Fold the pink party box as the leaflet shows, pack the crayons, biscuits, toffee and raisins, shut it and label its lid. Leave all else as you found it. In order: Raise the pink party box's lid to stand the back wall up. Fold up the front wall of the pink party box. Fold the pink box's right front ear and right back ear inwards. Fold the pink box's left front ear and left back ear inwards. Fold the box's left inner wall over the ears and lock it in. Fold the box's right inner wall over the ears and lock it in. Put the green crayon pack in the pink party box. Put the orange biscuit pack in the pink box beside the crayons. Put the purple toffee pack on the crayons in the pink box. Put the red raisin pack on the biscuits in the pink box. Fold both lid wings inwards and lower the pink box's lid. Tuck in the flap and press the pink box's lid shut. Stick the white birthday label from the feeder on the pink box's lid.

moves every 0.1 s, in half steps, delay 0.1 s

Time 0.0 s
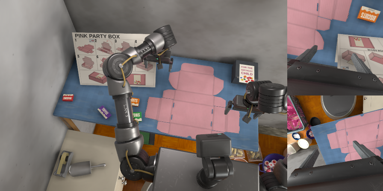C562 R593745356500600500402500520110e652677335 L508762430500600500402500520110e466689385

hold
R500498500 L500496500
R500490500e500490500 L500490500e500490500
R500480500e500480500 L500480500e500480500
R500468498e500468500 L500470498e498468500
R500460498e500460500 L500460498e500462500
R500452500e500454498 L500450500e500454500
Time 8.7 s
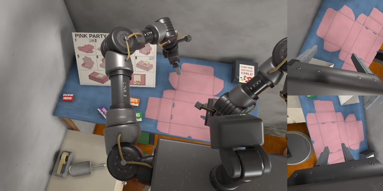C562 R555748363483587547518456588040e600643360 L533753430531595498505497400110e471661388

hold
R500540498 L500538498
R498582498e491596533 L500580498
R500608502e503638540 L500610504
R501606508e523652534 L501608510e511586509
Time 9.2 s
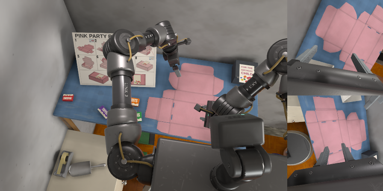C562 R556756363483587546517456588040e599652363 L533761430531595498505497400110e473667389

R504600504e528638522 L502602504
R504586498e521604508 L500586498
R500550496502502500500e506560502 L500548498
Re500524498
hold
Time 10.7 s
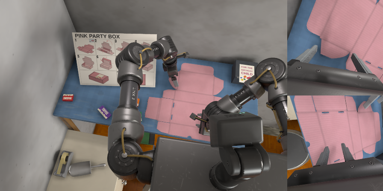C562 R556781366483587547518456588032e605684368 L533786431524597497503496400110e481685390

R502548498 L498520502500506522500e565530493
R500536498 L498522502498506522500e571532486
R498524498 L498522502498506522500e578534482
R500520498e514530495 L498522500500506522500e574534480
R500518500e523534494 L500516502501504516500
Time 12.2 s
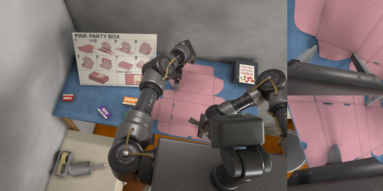C562 R556793366483586548518455587000e611699366 L532794431498600497498497400110e505697385

L505500484494502496500e482500505
L505496484493502491500e473496508
L505494484493500487500
L507494485495496484500
L511496485495492484500
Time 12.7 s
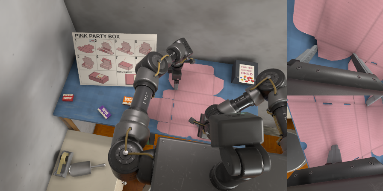C562 R556793366483586548518455587000e611699366 L532793430504600497499497400110e499695387

L515494487495486484500
L519494487495478484500
L521494488495472484500
L521490490497474482500
L517482489500478476500
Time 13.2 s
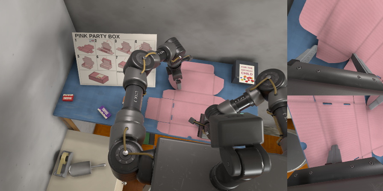C562 R556793366483586548518455587000e611699366 L535791430518598501519497402110e486695389

L513472487500484470500
L509462483501490466500
L506448474499498464500e398494490
L501436468497502460486e389492481
L495434463497506460500
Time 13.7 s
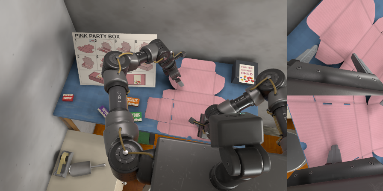C562 R556793366483586548518455587000e611699366 L536781429543590508528495404110e464695388

L491442461499510464462
L487448461499518468500
L487454459496528474460
L493456463494536479468
L503462464491540485460
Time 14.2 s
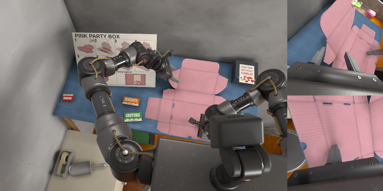C562 R556793366483586548518455587000e611699366 L532766420567575501512490401056e441694382

L519478465491544491472
L531494468494544494500
L540524481508528495500
R500522498 L543548493520512496479
L528542500516502497500
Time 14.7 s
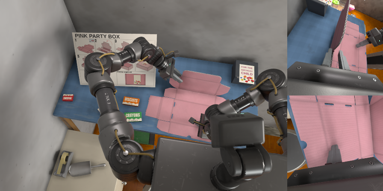C562 R556793366483586548518455587000e611699366 L538765413568570480480491402015e447691384

hold
hold
hold
hold
L505482490500502498500
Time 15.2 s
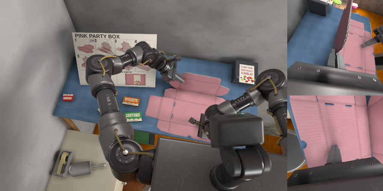C562 R556793366483586548518454587000e611699366 L540768414569571485480498402004e448694384

L505458486502502498500
L502444476502502498500
L501448466502500498500
L498456454502500498500
L496462448502500498500
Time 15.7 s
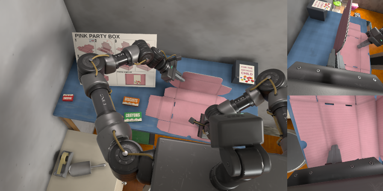C562 R556793366484586548518454587000e611699366 L539758409569571489480504402004e442690383

L497472442502500496500
L497480438502502496500
L495492431500502498500
L496500429498502498500e471502484
L495508433
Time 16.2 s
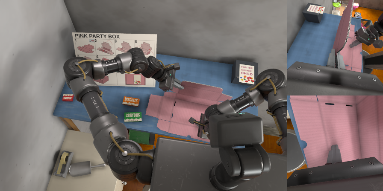C562 R556793366484586549518454587000e611699366 L535753394570571493480510402005e431688378

L499512442496502498500
L500518448502502496500
L504522452508502495500
L503526456515502493500
L507526460519502493500
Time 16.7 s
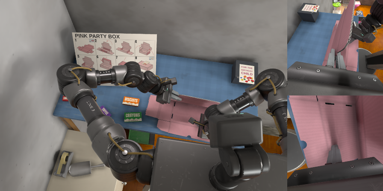C562 R556793366484586548518454587000e611699366 L532757383571570500481519404006e424691373

L508524469519502493500
L512520475514502495500
L513514483
L517508493494502500500
L523492520478504504500
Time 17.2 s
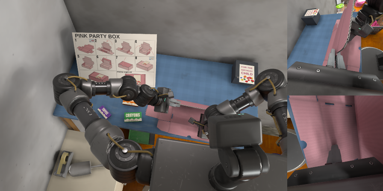C562 R556793366484586549518454587000e611699366 L531761378574566511482535408005e419698367

L528476546461502507500
L534468573447502510500e566442555
L535470587443500512500
L535478593445498512500
L531492591451498510519
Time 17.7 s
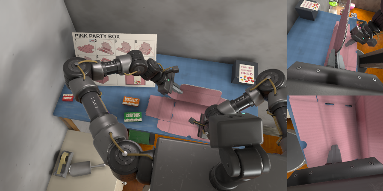C562 R556793366484586548518454587000e611699366 L535754394569571483479498402003e431688377

L529504587457498509500
L526514578463498507500
L516512551477496506500
hold
hold
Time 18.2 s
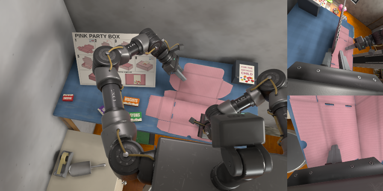C562 R556793366483586548519455587000e611699366 L540755410564567462480467408022e456686387

hold
hold
hold
hold
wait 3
L500504506
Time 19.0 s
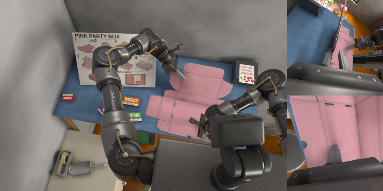C562 R556793366483586549518454587000e611699366 L540755410565567463481468407022e456686387

hold
hold
L500504504
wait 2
L474476522502506500506
L447454534506510500508
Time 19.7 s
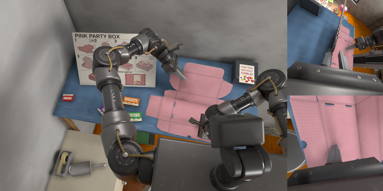C562 R556793366483586549518454587000e611699366 L539755411564567463481468407022e456686387

L431456509512508503500
L431484462518506505500
L442520425520504506500
R500516498 L461550411520502504478
R500496500496506500500 L485578413518502503500
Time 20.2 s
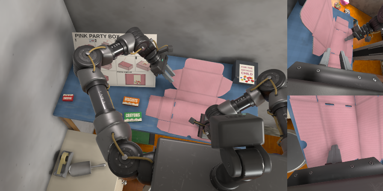C562 R556793366483586549518454587000e611699366 L524751404560574469476480405030e441678383

R498474496492510499500 L508592428518502503500
R492470475478510498500 L526606446520502506500
R486482451464510495500 L537610461520502506500
R483494436454510494500 L538608471518500503500e539562511
R481496436452510494500 L532598478514500503500
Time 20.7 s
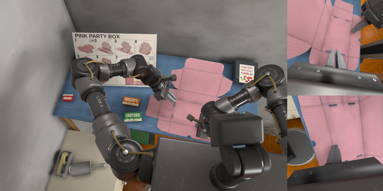C562 R554788360489594533524470592000e607694367 L528776389557580481475495403006e435692379

R481498438452508494500 L519578489
R481502440452508492500 L508558497504500500500
R482516444452508492500 L502538498
R485528455458508495500 L500524498
R494522473472506498500 L500522500
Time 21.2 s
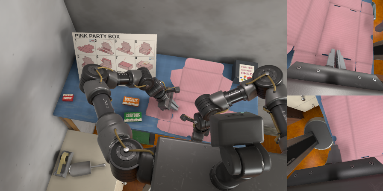C562 R550790345496600493531508595000e605694367 L531792386556582486475500403006e441703380

L500526502
R502502500498500500500 L500528502
hold
L500528502
hold
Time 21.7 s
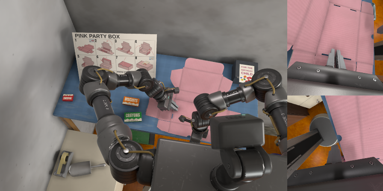C562 R549792342496599485533516593000e605698366 L531793386557581486475501403006e441704379

hold
hold
R501502508
R503502510
hold
hold
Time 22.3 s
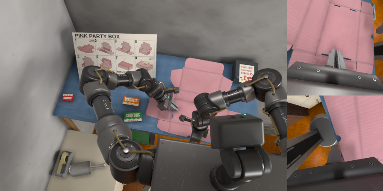C562 R549792343496599485533516593000e605698366 L531793386557581486475501403006e441704379

R500502504
hold
R502506504
R504512504
R504516506500500500500
R503512510504500498500
R503506512510500497500
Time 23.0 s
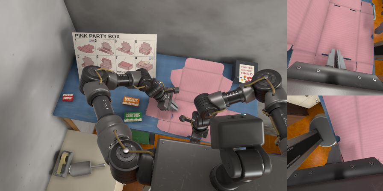C562 R550794343497599485533515593000e606699366 L531793386557581486475501403006e441704379

R503504514520500496500
R503502514528498500500
R503498512533494509500
R503494512535490519500
R503492512536486525500
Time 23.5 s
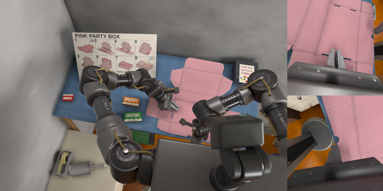C562 R550794344496600504531498595000e602699366 L531793386557581486475501403006e441704379

R503488512534484527500
R503486512530482524500
R503482514527486520500
R503480516519496516500e526500496
R500476520509504511500e512484501
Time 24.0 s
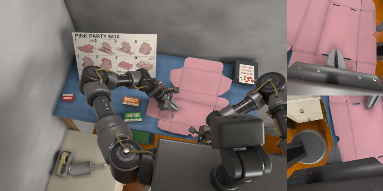C562 R551791345473592529521476595000e613703365 L532792386557581486475501403006e441704379

R500474524e512476505
R502474528496502502500
R505474537490502503500
R507478543484502505500
R506480547479502506500
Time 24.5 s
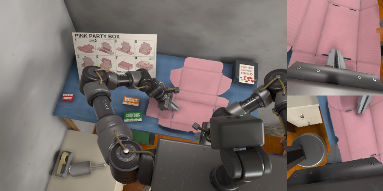C562 R552785348470591529524477595000e619698365 L532792386557581486475501403006e441705379

R508486551479500508500
R508494555481500507500
R509502559484502505500
R510508553488502503500
R510512547492502503500
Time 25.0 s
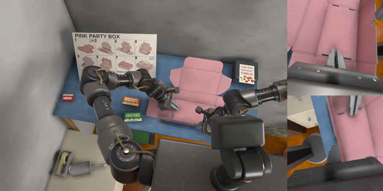C562 R554780358465593513524496597000e635693363 L532793387557581487475501403006e441705379

R511518543496500502500
R511524539
R509528533
R508528525
R507524517
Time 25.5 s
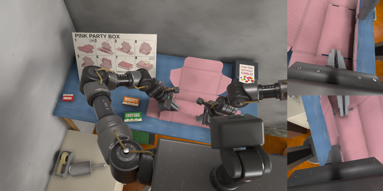C562 R556784368463593510524500597000e638695361 L532792387557581486475501403006e441705379

R503516508
R502502498
R497490486
R494480471e492482505
R489478459498500500500e487482507
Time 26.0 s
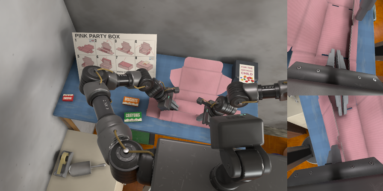C562 R556784367464593510525499597000e638696361 L532792387557581486475501403006e441705379

R488484451e483488507
R486492449
R486498451
R487504459
R494504477
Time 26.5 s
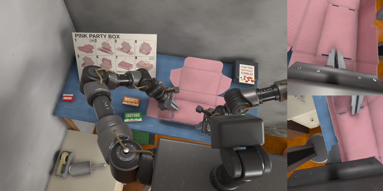C562 R553780355464593510525500597000e634694363 L532792387557581486475501403006e441704379

hold
hold
hold
hold
R498502504
hold
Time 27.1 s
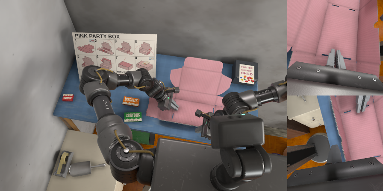C562 R552781351464593509525500597000e633695363 L532792387557581486475501403006e441704379

hold
hold
R533520489501498508500
R570534473503498516500
R599534468504498520500
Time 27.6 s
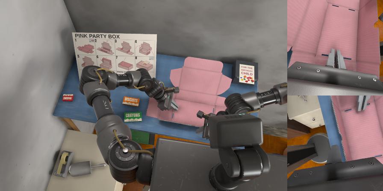C562 R555783349461591510524500597000e636697362 L532792387558580486475501403006e441705379

R604522474504496520500
R604516484504496520500e657526368
R594514499504496520500e628506374
R575512538503498514500
R544508576
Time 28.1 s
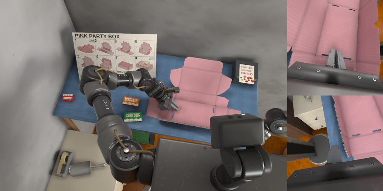C562 R581788345445583512521500598000e675707333 L532792387557581486475501403006e441704379

R504504599
R470504598
R441502582
R441502556500500500540
R494500528500500500540
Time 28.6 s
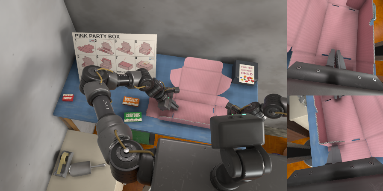C562 R577788366444582512521500598000e672705338 L532793387557581486475501403006e441704379

R555500510500502500540e532482474
R591502513500502500540
R590502525500500500540
R581504544498500500540
R565502561498500500540
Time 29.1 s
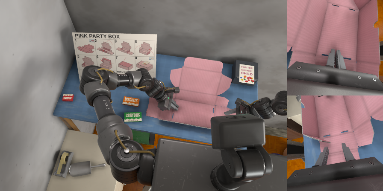C562 R592788370444582512521500598050e677701333 L532793387557581486475501403006e441704379

R542502580500500500532
R515502585
R477502562
R450502528500498500490
R453504482500490500500
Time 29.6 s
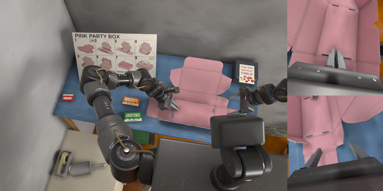C562 R596788387443582512521500598089e673699338 L532793387557581486475501403006e441704379

R474506450500482498500e498496504
R489508431500478500500
R485510431498480500476
R461508463498504500500
R436506497498526500484
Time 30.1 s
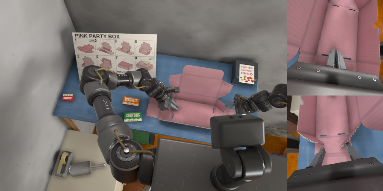C562 R590789373443582505508499600059e673700338 L532793387557581486475501403006e441704379

R428504516498526500500
R436504519498512502522
R442504518
R447504516500500500538
R451504514
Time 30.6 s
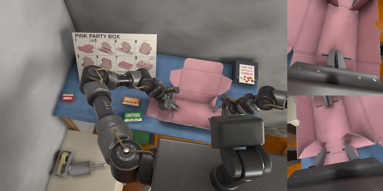C562 R574790376444582512521501598064e665705344 L532793387557581486475501403006e441704379

R457504513500500500533
R473504510
hold
hold
hold
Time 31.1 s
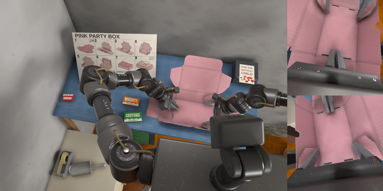C562 R566790377444582512521500598104e658707348 L532792387557581486475501403006e441704379

hold
R506502502500500500490
R530498496500500500490e523488488
R559496491500500500490e544476475
R583490486498500498500e559470463
R589480485497498492462
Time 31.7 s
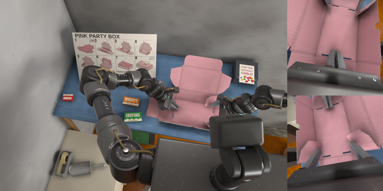C562 R574789376444582513522500598094e663704346 L532792387558581486475501403006e441704379

R565456489492498473500
R530434496488500453518
R499430510487500441500
R483444517487498437500
R472472520486498443500
